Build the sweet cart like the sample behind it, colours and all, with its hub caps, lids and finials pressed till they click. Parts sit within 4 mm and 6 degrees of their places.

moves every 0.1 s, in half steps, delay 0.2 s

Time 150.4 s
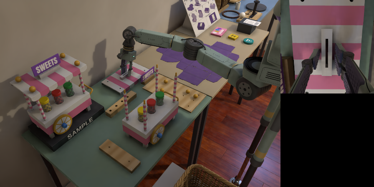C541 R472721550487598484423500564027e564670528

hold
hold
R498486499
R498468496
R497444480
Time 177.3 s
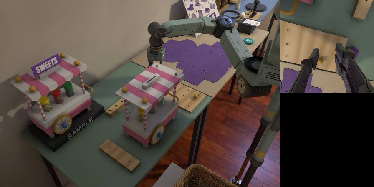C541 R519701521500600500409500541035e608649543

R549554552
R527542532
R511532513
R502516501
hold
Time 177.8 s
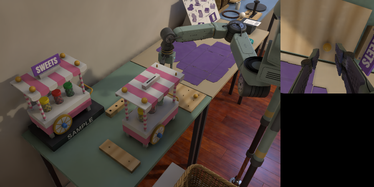C541 R531716535500600500409500541035e621657546

R500500500
hold
R500502500
R500516500
R500532500
R499538502
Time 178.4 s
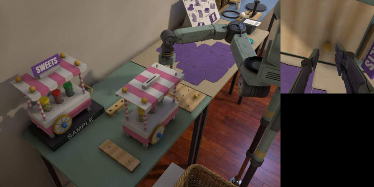C541 R531718535500600500409500541035e621657546

R499534502500498500465
R500522500
R498510499500500500500
R500502500
hold
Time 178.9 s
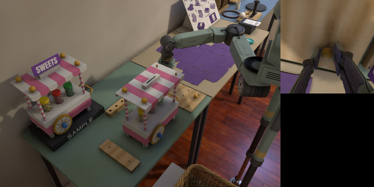C541 R531726535500600500409500540023e620661546

hold
hold
hold
R498484499
R496466495
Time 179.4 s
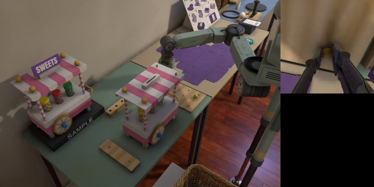C541 R531726535500600500409500540022e620661546

R486446478
R477430456
R473412441
R475400435
R487390436
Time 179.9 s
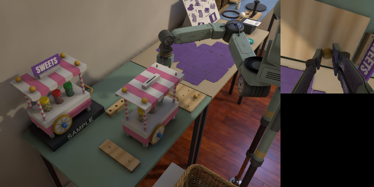C541 R527710527500600500409500540022e615652545

R502390442
R518386444
R528390441
R534398433
R533406423
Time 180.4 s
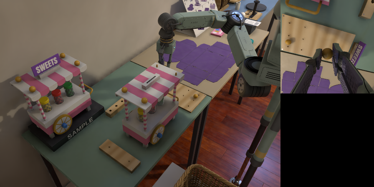C541 R528679510500600500409499540022e612636539

R528416409e481464479
R521428399e464472479
R512438391e449472475
R506448386e434476472
R500462391e423488474
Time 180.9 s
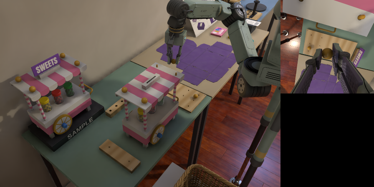C541 R535657485500600501409500540022e606626532

R495478408e427496474
R496494440e454498482
R497504470
R498506489
R498504499
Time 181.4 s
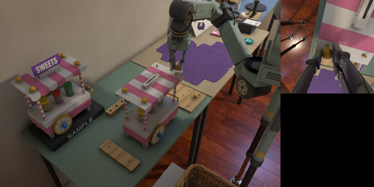C541 R535652464500600500409500541022e591623526

hold
hold
R499504502
R497508500
R498512499
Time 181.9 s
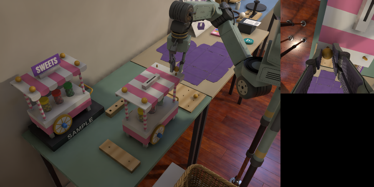C541 R534653464500600500409500541022e591624527

R500514500
R502516501
R500516500
R500516500
R500514500
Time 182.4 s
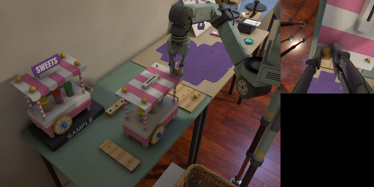C541 R534657464500600500409500541022e591625528

R500514500
R500520500
hold
hold
R499516502
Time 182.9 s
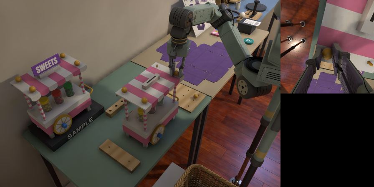C541 R534658464500600500409500541022e591626528

hold
R499514502
R499508502
R497502500501500498513
R498500499
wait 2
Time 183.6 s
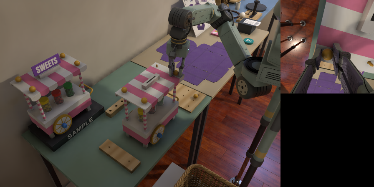C541 R534658464500600500409500541030e591626528

R500498500
R500486500
R502472501
R507462507
R514460518497498500503
